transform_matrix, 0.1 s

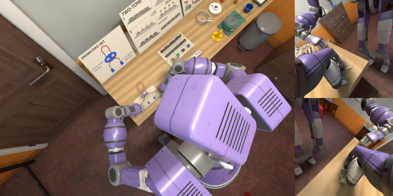R 332 -120 -2, 0 0 -100, -20 98 0, 6, tips 17 31 107, 18 62 108, 7 42 70, -10 40 65. L 355 124 3, 0 0 -100, 40 92 0, 6, tips 17 -32 106, 18 -62 108, 6 -43 74, -10 -40 66. Base. Camera 229 145 1038, 14 -13 -98, -68 -73 0
right matrix: -0.980 -0.199 0.001 0.332 -0.199 0.980 0.001 -0.120 -0.001 0.001 -1.000 -0.002; gripper: 0.006; thumb: 0.017 0.031 0.107; index: 0.018 0.062 0.108; middle: 0.007 0.042 0.070; ring: -0.010 0.040 0.065
left matrix: -0.917 0.399 0.001 0.355 0.399 0.917 -0.001 0.124 -0.001 0.000 -1.000 0.003; gripper: 0.006; thumb: 0.017 -0.032 0.106; index: 0.018 -0.062 0.108; middle: 0.006 -0.043 0.074; ring: -0.010 -0.040 0.066
base: 0.000 0.000 0.000

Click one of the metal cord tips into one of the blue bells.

right matrix: -0.980 -0.199 0.001 0.332 -0.199 0.980 0.001 -0.120 -0.002 0.001 -1.000 -0.002; thumb: 0.017 0.032 0.106; middle: 0.006 0.043 0.074
